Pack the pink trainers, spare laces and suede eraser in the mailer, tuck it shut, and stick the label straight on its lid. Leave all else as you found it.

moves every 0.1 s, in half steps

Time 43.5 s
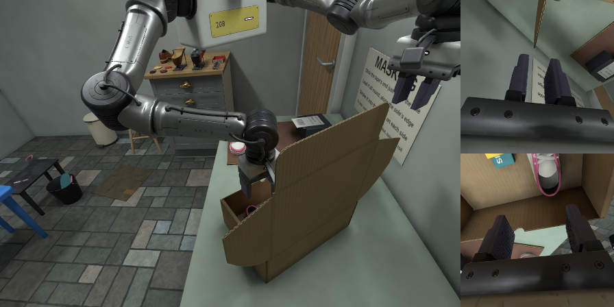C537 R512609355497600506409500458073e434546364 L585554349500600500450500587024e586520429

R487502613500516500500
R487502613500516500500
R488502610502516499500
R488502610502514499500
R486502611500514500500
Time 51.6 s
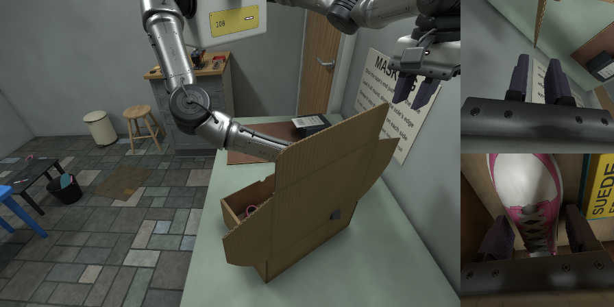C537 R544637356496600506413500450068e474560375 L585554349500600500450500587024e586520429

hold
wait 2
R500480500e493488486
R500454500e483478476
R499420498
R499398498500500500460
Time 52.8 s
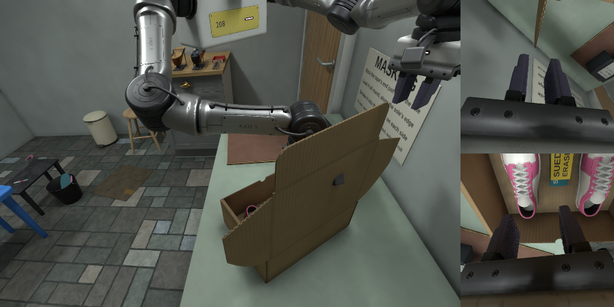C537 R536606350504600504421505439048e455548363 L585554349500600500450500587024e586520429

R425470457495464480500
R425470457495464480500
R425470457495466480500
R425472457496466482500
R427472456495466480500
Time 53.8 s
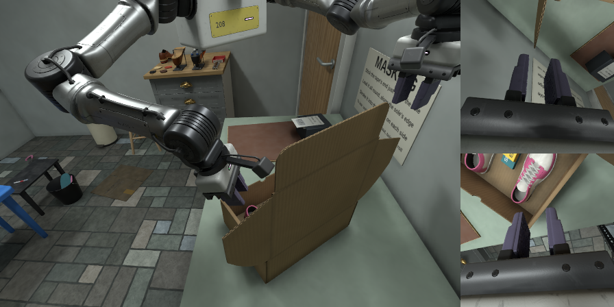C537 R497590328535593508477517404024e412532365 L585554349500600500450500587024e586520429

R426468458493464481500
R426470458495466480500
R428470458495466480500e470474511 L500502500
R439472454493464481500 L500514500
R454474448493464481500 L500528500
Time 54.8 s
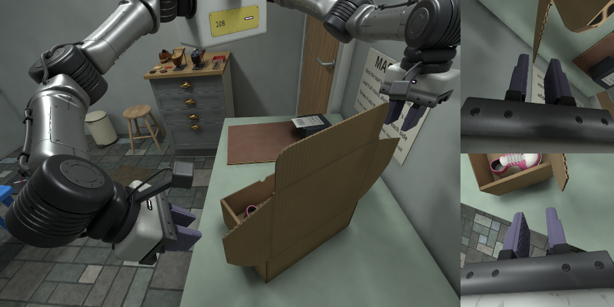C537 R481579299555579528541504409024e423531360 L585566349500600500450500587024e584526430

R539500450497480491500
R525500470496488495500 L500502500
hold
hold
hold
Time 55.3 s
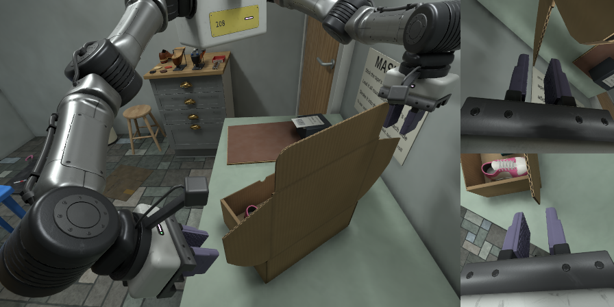C537 R486578293556576532549500413024e441529356 L585568349500600500450500587024e584527430

R510512505 L500516500
R520526510 L500534500
R529540517 L499554503
R532544518 L500558500
R529540517 L500554500
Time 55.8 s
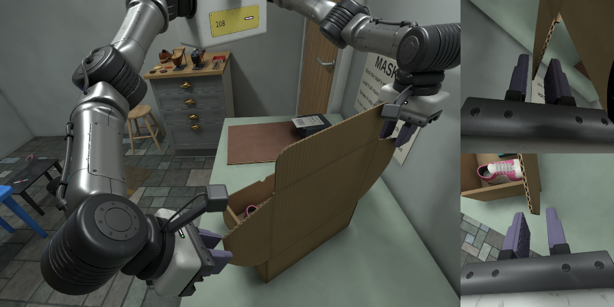C537 R492585295556577532549500413024e442533357 L585577349500600500450500587024e582530431

R524534515 L500544500
R515518507 L500526500
hold
hold
R499498498500500500476 L502498499499500498476
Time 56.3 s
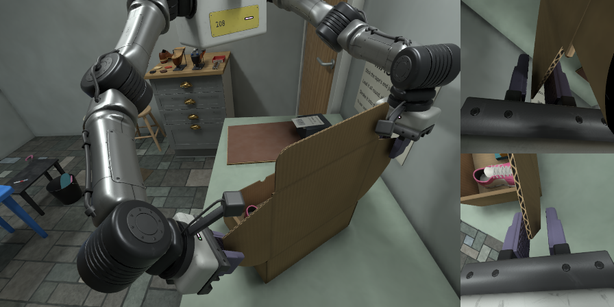C537 R495590297556577532549500413024e443536358 L585583349500600500451500587024e580531430

hold
R500500500 L500500500500500500500
hold
hold
hold
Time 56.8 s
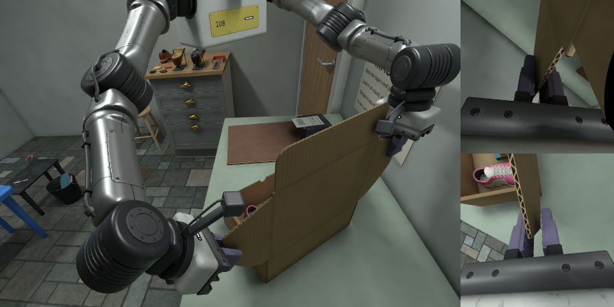C537 R495590297556577532549500413010e444536358 L585583349500600500451500587006e580532430

hold
L500500500
hold
hold
R497500503500506500500 L499500503500494500500
R494500508500512500500 L496500506500488500500
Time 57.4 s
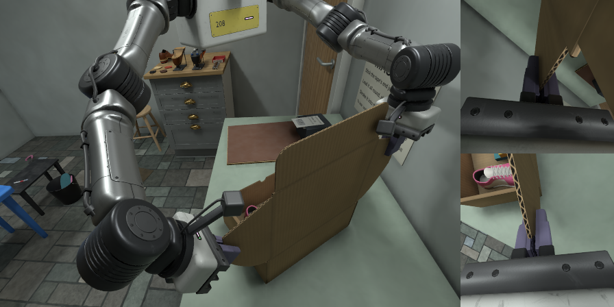C537 R495590298557577530547500412003e442536358 L585583349500600500448500585003e580532431

R491500516500522500500e427508511 L491500512500478500500
R490500520500530500500e414504516 L488500515500470500500
R490502525502534499500 L485500518501464502500
R491500529502538499500 L485500516501462502500
R494500530503538501500 L485500516501462502500
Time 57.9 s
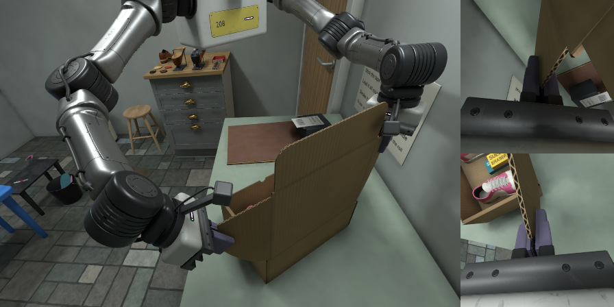C537 R493590303563577513520500402003e422537363 L582583353500600499426501568003e584538435

R494500530502538499500 L482500515501460502500
R497500529500538500500 L481500513500460500500
R498500530500538500500 L479500512500460500500
R502500529500538500500 L478500510500460500500
R504500528500536500500 L480500509500464500500
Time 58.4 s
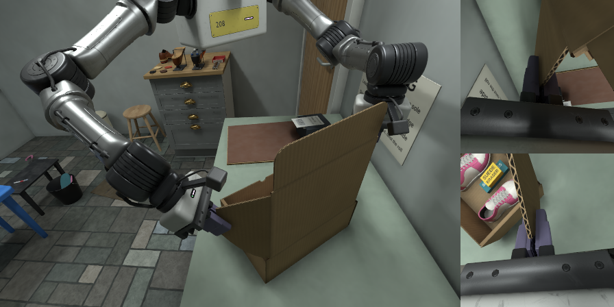C537 R492590311564576490485499401003e406534369 L577583356501600499407501538003e584544438

R502500518502522499500 L487500505500478500500
hold
hold
R503500501500500500500
hold
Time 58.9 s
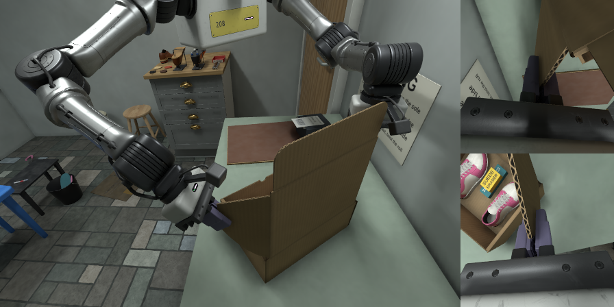C537 R492590313563576486479500402003e404533370 L576583357500600499405501532003e583545438

Re499518509
Re502530512
Re503534514
Re504530511
hold
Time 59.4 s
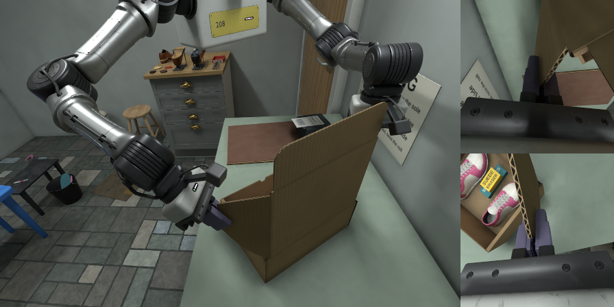C537 R492590313563577486479500402002e404538373 L576583357501600499405501532003e583545438

hold
hold
R504502511500516500500 L491500503500484500500e501502504
R506502523499532498500 L481502507498468501500
R509504531497538499500 L475502507497460499500
R509504531497536499500 L475502507497460499500
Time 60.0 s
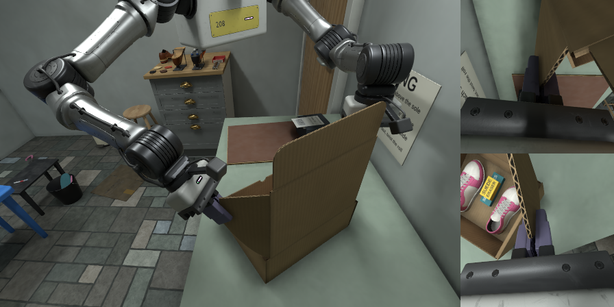C537 R493590316560576474461499408003e401538375 L573583358501600498401501515003e583547439

R513504531499536498500 L474502505497462499500
R515504531499536496500 L474502505496462499500
R517506530496538495500 L473504503496462499500
R516506528496538495500 L473504501494462500500
R518508527496538495500 L473504501493462498500
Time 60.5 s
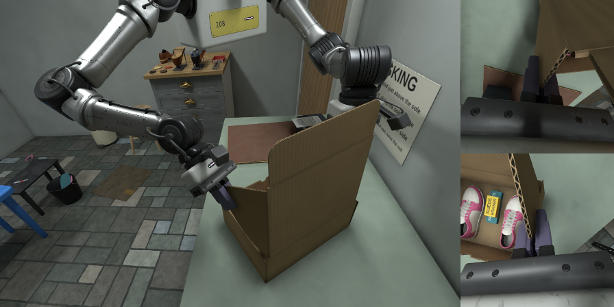C537 R497591324549573452432498427003e400545379 L566584359503600494402502480003e579552441

R520508527495536493500 L473506501491462499500
R519510525495536491500 L473508501489464500500
R519512525494534489500 L473508503489464498500
R517514524492530488500 L474510505484468497500
R512518523487526488500 L476514509482474496500
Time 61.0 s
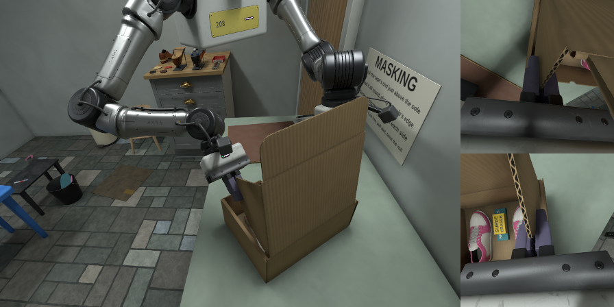C537 R501593330537565434412500452003e407561387 L560586359508599486414500449003e574559444

R506524523484518485500 L478520514478482493500
R499528522479512484500 L479524518475488490500
R493532522475506483500 L480530522474494486500
R490536519473500484500 L483532525473500484500e512542551
R488536515472494487500 L490534527474506482500e518536551
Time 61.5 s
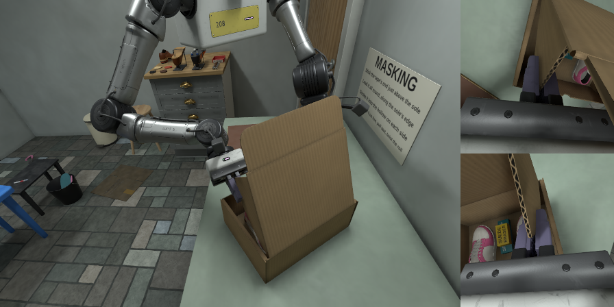C537 R501600335537544419408505461003e408572402 L555592364520592466419495441003e574570454

R484534510473490490500 L495532523478512480521
R485528505480486498500 L500524517486514484500
R486518503488486502500 L502516512493514487500
R492510501495490504500 L502508506497508492500
hold
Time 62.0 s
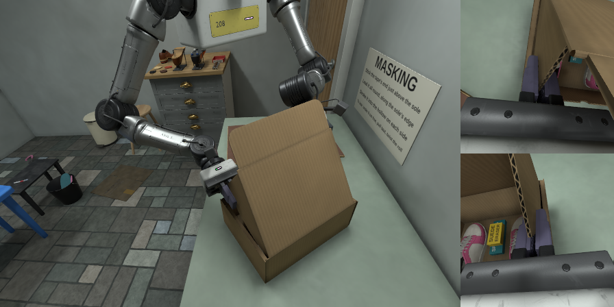C537 R498605336547529416413501451003e404575410 L554598368527584452413499450009e578574462

hold
L501500502
hold
hold
hold
L494484513
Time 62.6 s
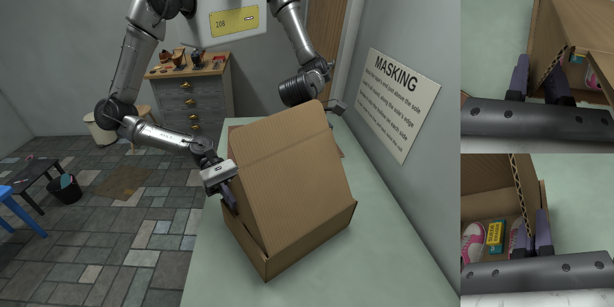C537 R497605336547529417413500451003e404575410 L554597369527584453413500450024e578574462

L486468526500502500536
L477450536501508496500
L471444538502516493500
L468446530500526489500
L469454521499532485500e525484493
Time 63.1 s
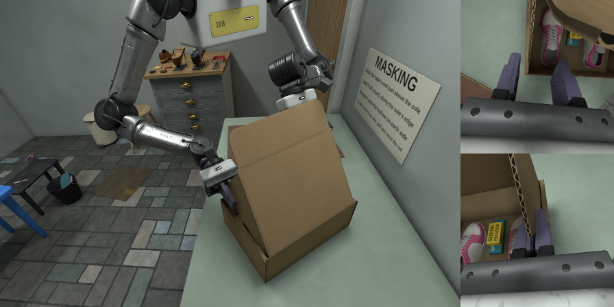C537 R497605336547529417413500451003e404575410 L547585377525582449407505462046e580574464

L470456517498536484500
L469456515499536485500
L469458515499536485500
L469458515501536485500
L469458515500538483500
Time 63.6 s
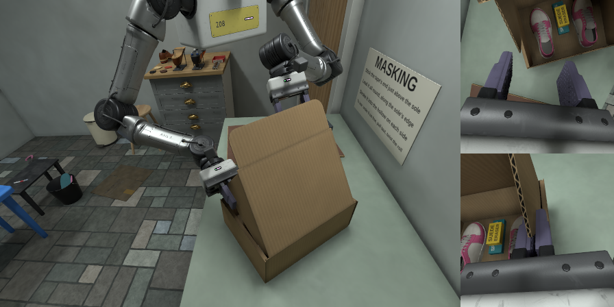C537 R497605336547529417413500451003e404575410 L539573381518579441402518494060e586569460

L471458513499538485500
L472460506499536485500
L477462495499536485500
L483464481499536485500
L489468468499536485500
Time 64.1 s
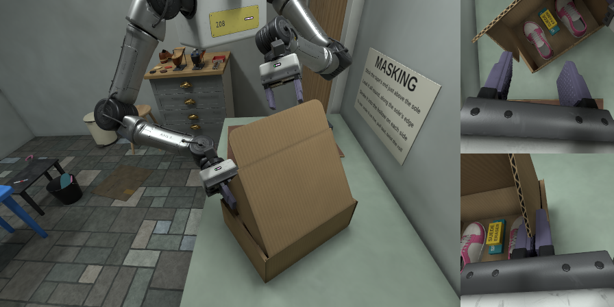C537 R497605336547529417413500451003e404575410 L533563379508576436409531525060e590562455

L489470457499536485500
L490470455498536484500
L493470456498536484500
L493470456499536485500
L493470456499538485500
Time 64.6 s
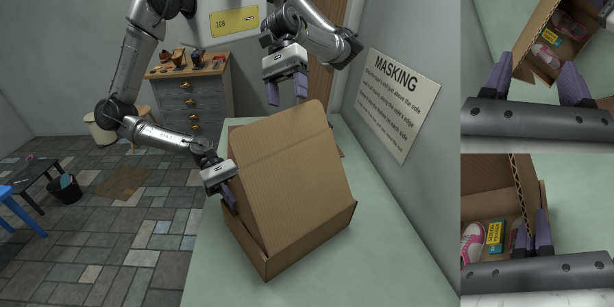C537 R497605336547529417413500451003e404575410 L531556368498575434427544553060e592550447

L491470457499536485500
L491470457499536485500
L493472456499536485500
L498482454499534485500
L503496450500528487500
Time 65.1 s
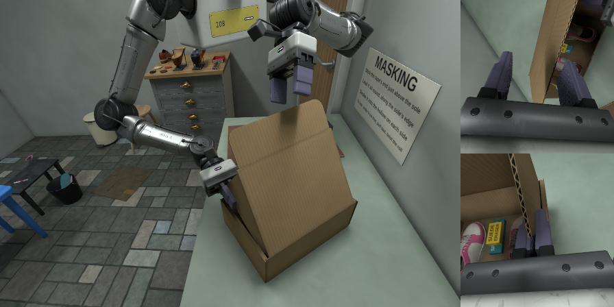C537 R497605336547529417413500451003e404575410 L530550356487576436453552572060e592539440

L513522453502516495500
L518546462507506502500
L508556487513502508500e494512502
L491548512519500512500
L488544521522498513500
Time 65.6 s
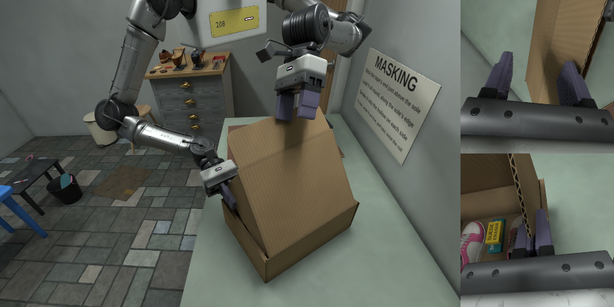C537 R498606336547528416413500451003e404575410 L531559351480582446455541579059e590539438

L491544518524498513500
L494546513524500513500
L496546508524500513500
L498546505524500515500
L499546503524500513500
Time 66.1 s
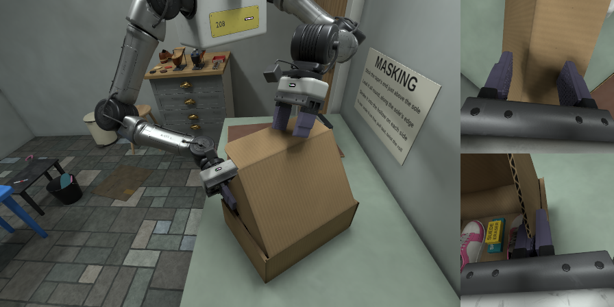C537 R497606336547529417413500451003e404575410 L530569353469588465452517586059e587542438

L502546499524500513500
L502544495524498513500
L506542492524498513500
L505538490521500512500
L507532489518500509500
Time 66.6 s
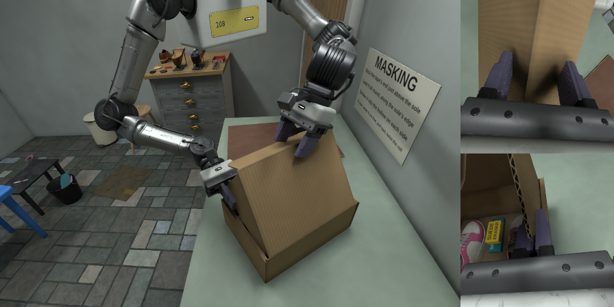C537 R497606336547529417413500451003e404575410 L531579352459590484451493587060e580543435

L507524489511500507491
L506518492497498499500
L504518494481498490481
L504512494473500484500
L504508494473500484500
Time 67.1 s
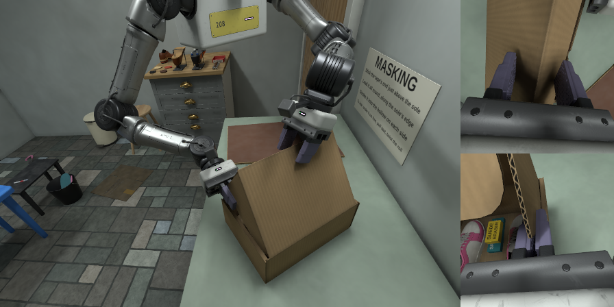C537 R498606336547530417413500451003e404575410 L532581349464590475451504587048e580544436

L503506497483500489500
R500500500
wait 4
R500500500501500497521
hold
hold
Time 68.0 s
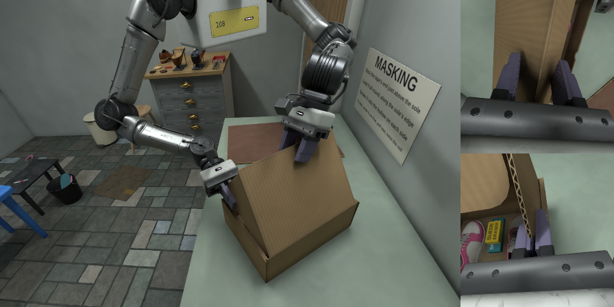C537 R498606336547529417413500451003e404575410 L532582349466589471451510587042e581545437

hold
hold
R500500500500500500500
hold
hold
R494498508
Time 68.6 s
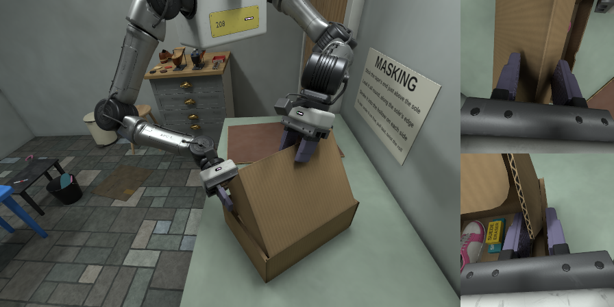C537 R498606336547529417413501451024e404575410 L532582349466589471451510587042e581545437

R489492523
R475486538
R463480551498502501500
R442476540 L498508505495500498500
R421474511500502500500e431446510 L495514510490500495500
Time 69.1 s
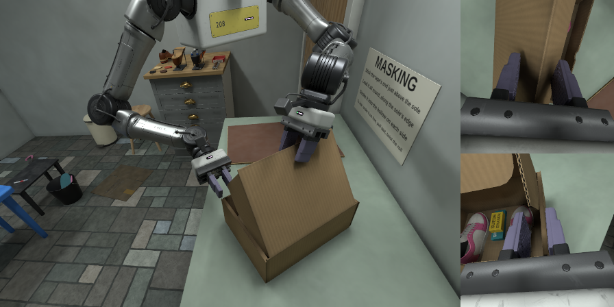C537 R490602346546529416412500452024e395571416 L532582349467589469451511587042e581546437

R411466483500500500526 L490522519484500491500
R415454475 L486530526476500487500
R432452482 L484538531471500485500
R451460488 L484542531471500485500
R471474491 L487542528471500485500
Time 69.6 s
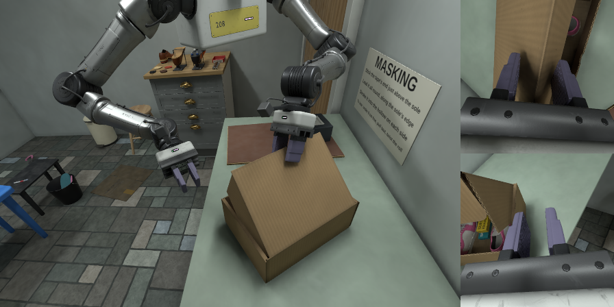C537 R471592341546529416413500452024e379553414 L528589355476584452454534582043e586554445

L488544526471500485500e508534533
L487546524473500484500
L490548520473500484500
L490548519471500485500
L491550518471500485500
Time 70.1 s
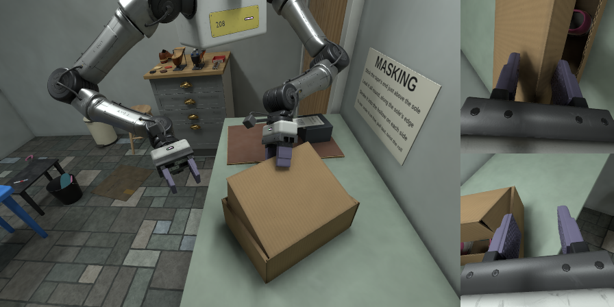C537 R469590341546529416412500452050e378551414 L525600361487572432461559570043e585563454

L493544515474500486511
L496536512479498488500
L496524508485498495500
L498512505493500498500
L502502499497500499500
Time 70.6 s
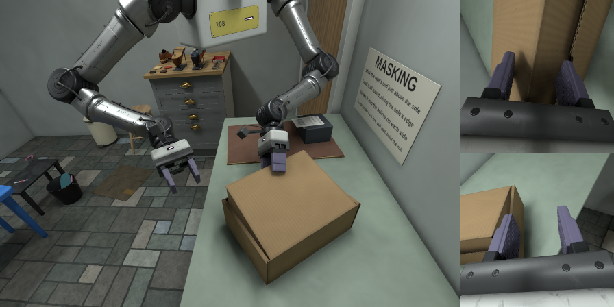C537 R469590341546529416412500452050e378552414 L524608364493561421466573559055e582571460

hold
L498498507499500498500
L491498522497500497500
L487508530497502497500
L485528531502502499500
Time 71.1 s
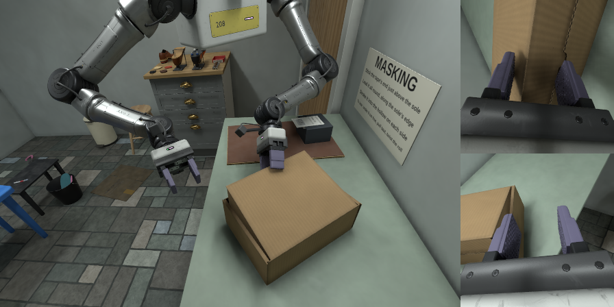C537 R469590341546529416412500452050e378552414 L523608367494560420468574558055e582572462

L490542525505500502500
L493552515508500504500
L496550508
L497544503505500502500
L499532503
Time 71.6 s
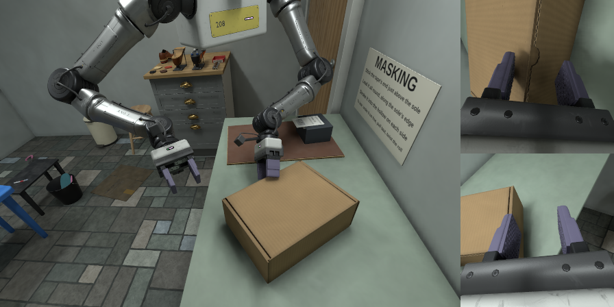C537 R469590341546529416412500452050e378552414 L521619370492563423466571562054e579576465

hold
hold
hold
hold
L498486505
L496466508e517488494
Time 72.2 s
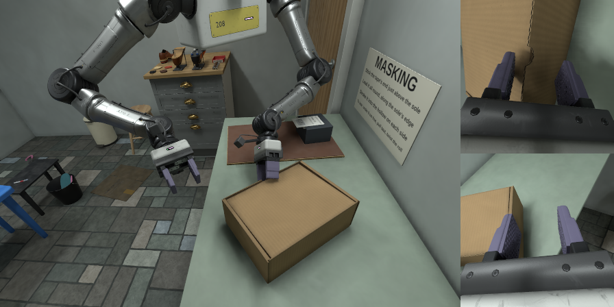C537 R469590341546529416412500452050e378552414 L521619371492564423466571562054e579576466

L493436511
L493420511
L494426513
L496448508
L498472505
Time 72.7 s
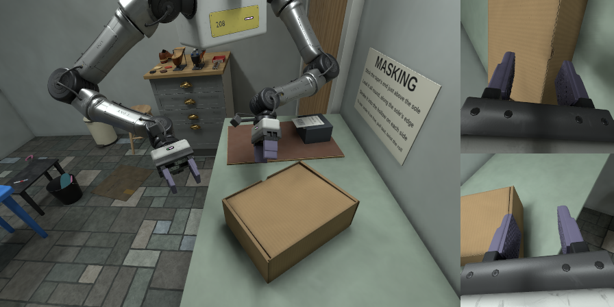C537 R469590341546529416412500452050e378552414 L519603374492564423466571562054e584573464

L498490501
hold
hold
R511504513505498496500e501498496 L497480503497498499500
R523508528512494492500 L494456508497496499500
R540512547520490484500 L492426513497492497500
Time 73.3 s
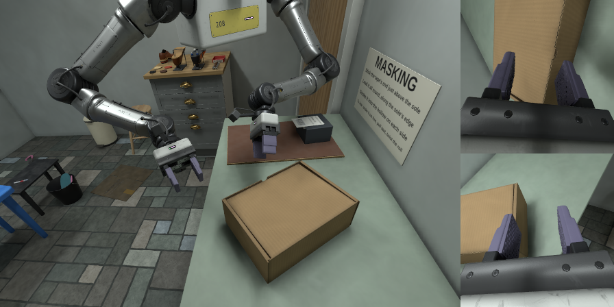C537 R471591344548531418413505450050e378551414 L519598375493563423466571561054e584572463

R551516560524488479500 L493406517497490497500e503482478
R558518568528486477500 L490394520497490497500
R561518570530486477500 L490392520496490495500
R561516570530486477500e515522505 L490392519494488496500
R560516572530486477500e517524507 L490398519495488498500
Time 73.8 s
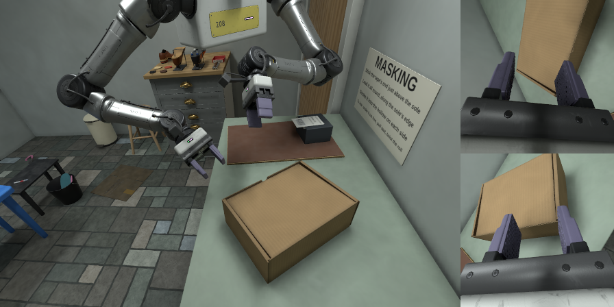C537 R486595360564538433423534446050e381557416 L516572380503560420463575555054e583567456

R560516572528486477500e518526509 L493416515497490497500
R559516570527486475500e521530512 L493442511
R559516570529484475500e521530512 L498470505499498498500
R559516570530484477500e524532513
R559516570530486477500e526534514
